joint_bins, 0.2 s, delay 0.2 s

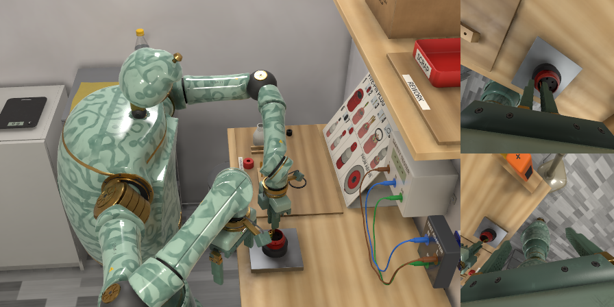R joints 136 77 -96 128 -117 138 -148, 335 -334 311, 0 0 -100, -50 -87 0, 110. L joints 105 9 -107 97 120 -87 138, 428 -17 102, -1 -1 -100, 43 -90 0, 14. Torso joints 303. Base. Camera 387 -1090 1216, -6 78 -63, 100 6 -2

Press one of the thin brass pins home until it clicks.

128 129 128 128 128 128 127 255 129 153 129 150 124 124 103 42 128 128 128 128
